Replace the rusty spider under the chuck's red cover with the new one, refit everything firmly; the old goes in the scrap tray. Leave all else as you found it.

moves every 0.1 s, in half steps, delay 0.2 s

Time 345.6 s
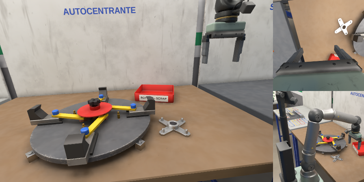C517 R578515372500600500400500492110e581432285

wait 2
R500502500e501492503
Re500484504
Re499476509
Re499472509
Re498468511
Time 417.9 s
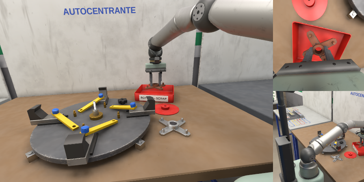C517 R531553441500600499400500492039e557482355

hold
hold
R501522498
R502548497
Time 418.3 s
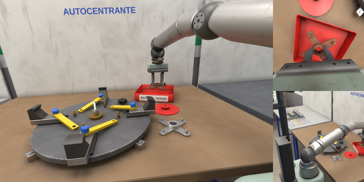C517 R532553442500600500400500490039e557483355

R501560498
R500556500
R500540500
R500522500
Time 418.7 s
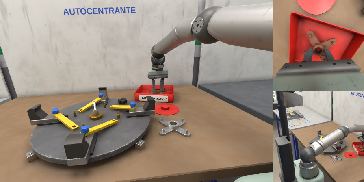C517 R532565441500600500400500491039e557487356

hold
hold
R500502500500500500515
hold
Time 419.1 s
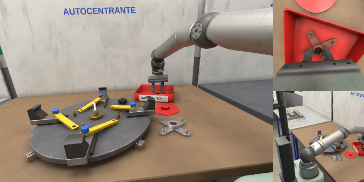C517 R532568441500600500400500491039e557489357

hold
hold
R500486500
R500458500
R500440500
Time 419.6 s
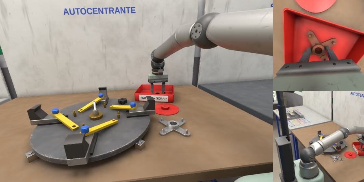C517 R532568441500600500400500491054e557489357

R500442500
R499460483500508500500
R498474457500520500500
R498482433500530500500
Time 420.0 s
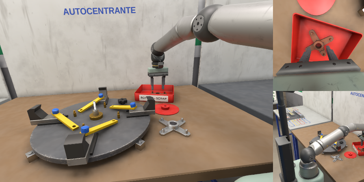C517 R532557441500600500400500491054e557480355

R500496416500540500500
R503504403498548499500
R500506397498550499500
R500508397498548499500
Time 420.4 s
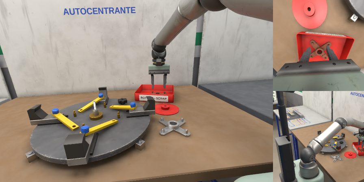C517 R532554425500600501402500518054e556457344

R501508395498548499500
R502508396498550499500
R500508397499550502500
R499508398499548502500
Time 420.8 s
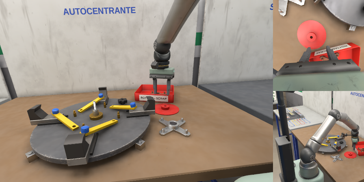C517 R532556402500600500415500553054e553442331

R500508397498548499500
R500508397498548499500
R500508397498548499500
R501506402498548499500
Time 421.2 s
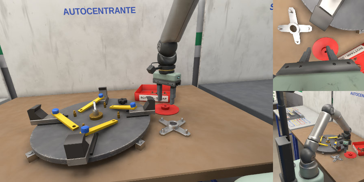C517 R532557379500600500441500581054e550432318

R500506416500542500500
R500504434500532500500
R500502465498516499500
R499502490498504499500
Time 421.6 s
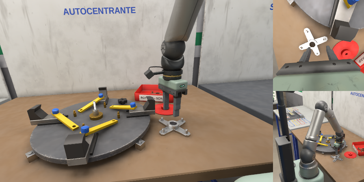C517 R532559359500600500471500596054e548426307

hold
R500500500
R500504500
R503528502
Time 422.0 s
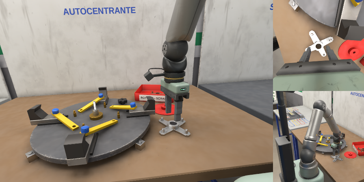C517 R531559356500600500476500597054e548426307

R505552503
R503546502
R502526501
R500512500
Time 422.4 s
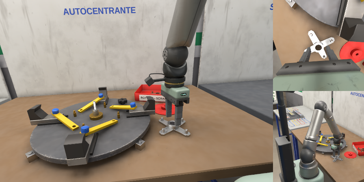C517 R532566357500600499476501597054e545431312

R498506499
hold
R500500500
R500500500500502500460
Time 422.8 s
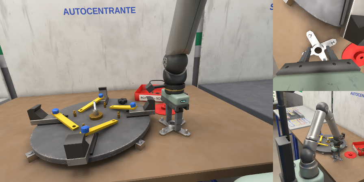C517 R532569357500600500476500597054e545432314

R500500500500502500460
R500500500500500500460
R500500500500500500490
R500486500502500501490
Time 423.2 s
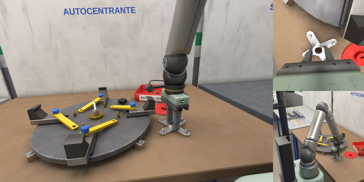C517 R532569357500600499476501597038e545432314

R500464500502500501490
R500436500500500500500
R500410500
R500398500
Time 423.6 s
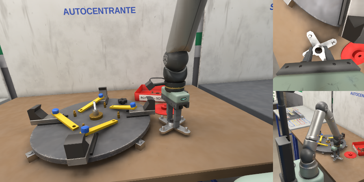C517 R532564356500600500476500597039e547427308

R502398501
R481418505500498500500
R445450509500494500500
R415480514500492500500
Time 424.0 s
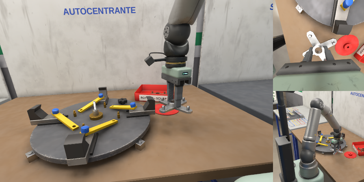C517 R531540357500600500476500597039e555419296

R401496517500490500500
R399502516500490500500
R396502517500490500500
R396502517500490500500
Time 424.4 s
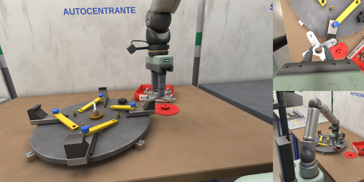C517 R513538360500600500470500595039e545424299

R398502518502490501500
R398500518501490503500
R397500515499490502500
R397502515500492500500
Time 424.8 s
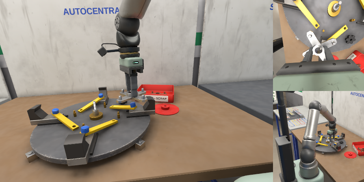C517 R490539364500600500463500593039e534432303

R399502516502492501500
R408504517502490501500
R424508513500492500500
R448508508
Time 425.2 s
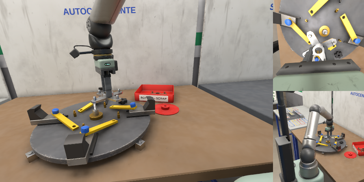C517 R467539367500600500456500590039e522444308

R479502504501498503500
hold
hold
hold
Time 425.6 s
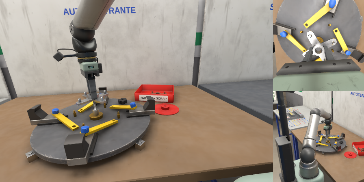C517 R458541368500600500453500588039e518449309

R500534500
R500566500
R500562500
R500534500
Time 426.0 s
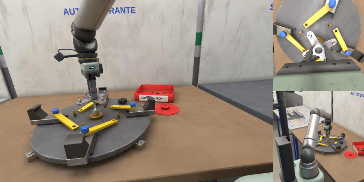C517 R459546368500600500453500588039e517452311

R500524500
R500524500501500498500
R500518500
R500510500
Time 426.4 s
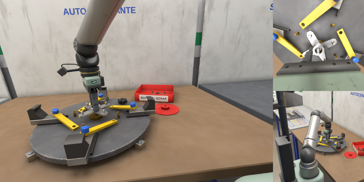C517 R458555368500600500453500588039e515455312

R502506501
hold
hold
R500502500500500500515
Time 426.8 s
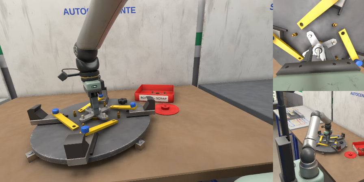C517 R458557368500600500453500588039e515456312

hold
R500502500
hold
R500482500
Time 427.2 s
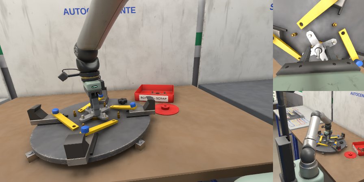C517 R458558369500600500453500588054e515456312

R500452500
R500434500
R500434500
R480448497498516503480
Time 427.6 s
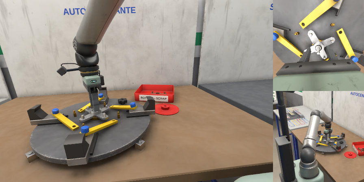C517 R458549369500600500453500588054e517452310

R449464492494542513500
R425482489495560520500
R415494490495570523500
R409498492499574525500
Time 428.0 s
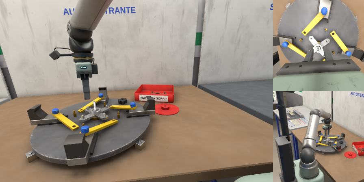C517 R449540367491600498480500598034e516452309

R410500494503576525500
R413504494506574525500
R419512495508568521500
R443522498508550514500
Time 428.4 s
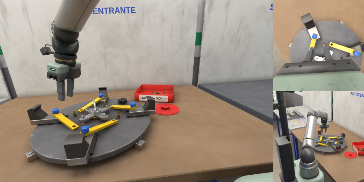C517 R429540365474596510536500593034e509457303

R475534499505524508500
R495532501
R501518503
hold
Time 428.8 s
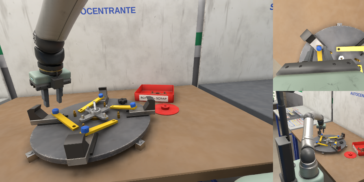C517 R421547365471594519557500582034e503462298

hold
hold
R501522498
R501544498
R500542500
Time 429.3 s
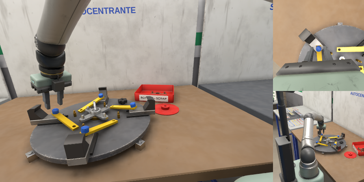C517 R421547365471594520557500582034e503463299

R500526500
R500512500
R500506500
hold
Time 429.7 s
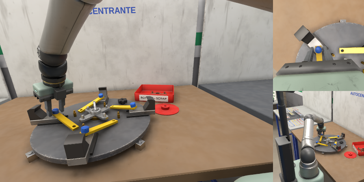C517 R421555365471594519557500582034e502466299

R500500500500500500466
R500500500
hold
hold
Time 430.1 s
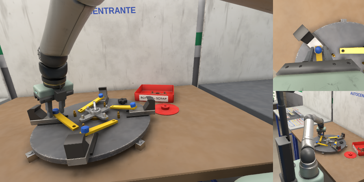C517 R421556365471594519557500582022e502466299

R500500500499500497500
R500496500495500490500
R500492500488498481500
R500488500486492480500
R500486500489484484500
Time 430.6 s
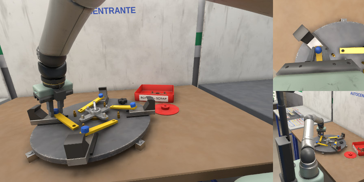C517 R421555365476596516556500583022e500471302

R502488501494476491500
R503492499496468495500
R501496498498464496500
R500498500499466497500
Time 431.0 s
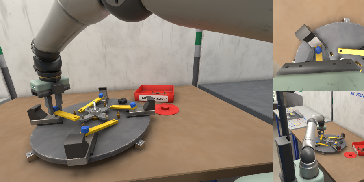C517 R421553365485599506540500591022e501477307

R500498500500480500500
hold
hold
hold
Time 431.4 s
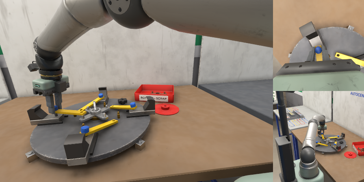C517 R421553365485599504525500597022e501478309

R500504500
R500510500
R500514500
R501514498
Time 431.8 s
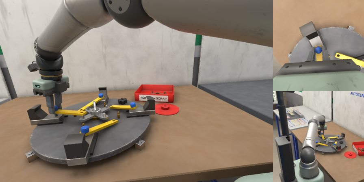C517 R421554365485599504525500597022e501479309

R501514498
R501510498
R500506500
hold
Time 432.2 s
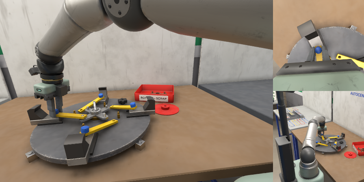C517 R421557365485599504525500597022e501480309

hold
R500502500500500500510
R500502500500500500508
hold
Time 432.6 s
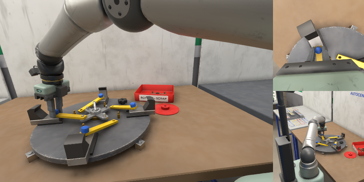C517 R421557365484599504525500597029e501480309

hold
R500494500
R492468502
R486442503
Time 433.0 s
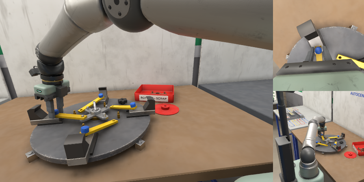C517 R421556365485599504525500597030e501480309

R491458504
hold
hold
R500500500
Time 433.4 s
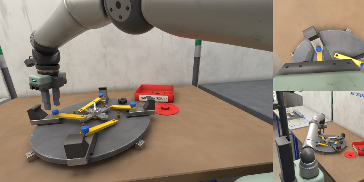C517 R419549366485599504525500597030e501481311

R500500500500500500470
hold
hold
hold
R500508500
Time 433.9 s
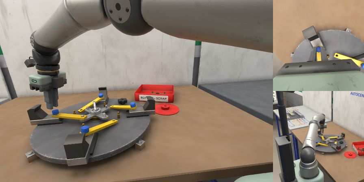C517 R419549366485599504525500597000e501481311

R500520500
R497530501
R497534501
R497540501
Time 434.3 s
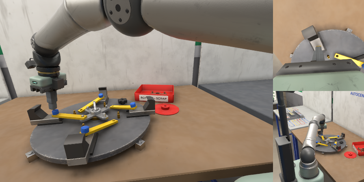C517 R419551366484599504525500597000e501483311

R497540501
hold
hold
R497504501
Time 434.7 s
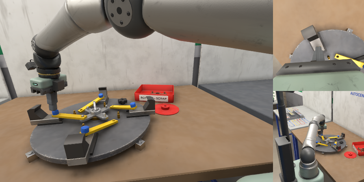C517 R419551366484599504525500597000e501483311

R497472501
R497450501
R503448499502496501534
R517470487500484500500
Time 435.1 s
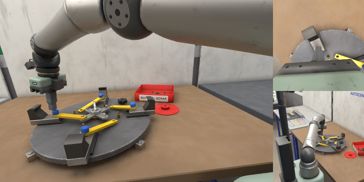C517 R419547366485599504525500597000e501482311

R535486470499470502500
R547492461501462503500
R560502452500450500500
R575510438500438500500
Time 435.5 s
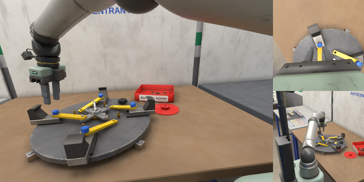C517 R424541362483599501509500600034e506464306

R585514433499432502500
R589516430499430502500
R588518432497430501500
R588516432497430501500
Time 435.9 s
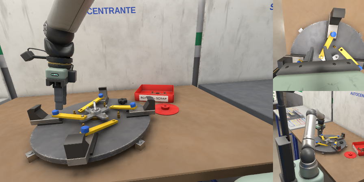C517 R443544346483598493456499590034e517445302

R579514440497438501500e541460494
R562512451498450499500
R538510469498470499500
R513504489498490499500
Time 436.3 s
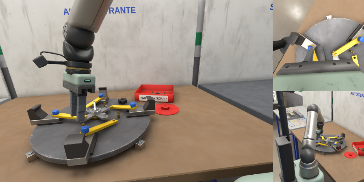C517 R459547334487598486423499564034e527435300

hold
hold
R501524503
R501544503
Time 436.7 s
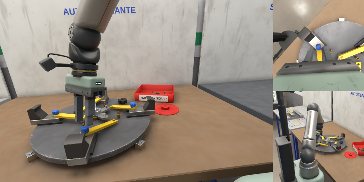C517 R462547331489598484418500557034e528435300

R500542500
R500526500
R500512500
R500504500500498500500
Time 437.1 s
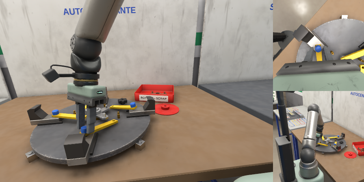C517 R462555332489598484418500557034e525438303

hold
R500500500500500500466
hold
hold
